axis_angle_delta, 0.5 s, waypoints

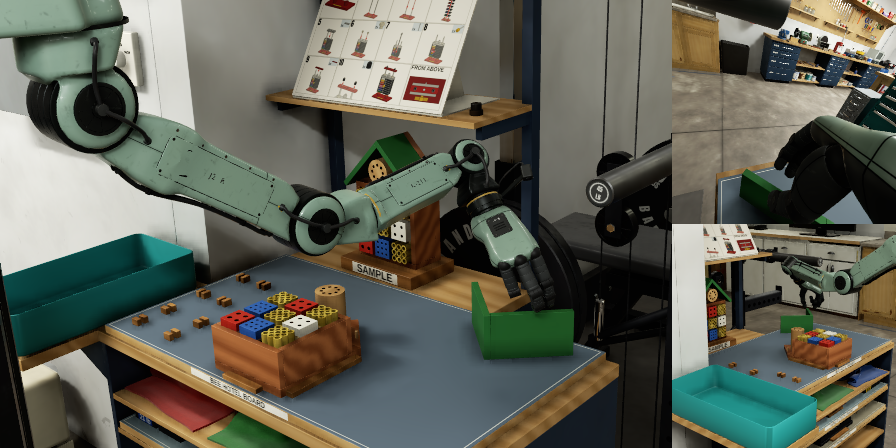R 789 55 837, 32 -7 -94, -22 -98 0, 29, tips 20 32 148, 31 80 150, 8 80 150, -13 48 79. Base. Camera 24 -1225 1473, 29 90 -32, 94 -32 -6

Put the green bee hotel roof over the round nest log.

position: 0.3 -0.1 -0.6; rotation: 0.00 -0.07 -1.00 6.6; gripper: 2.9; thumb: 0.0 0.0 0.0; index: 0.0 0.0 0.0; middle: 0.0 0.0 0.0; ring: 0.0 0.0 0.0
base: 0.0 0.0 0.0
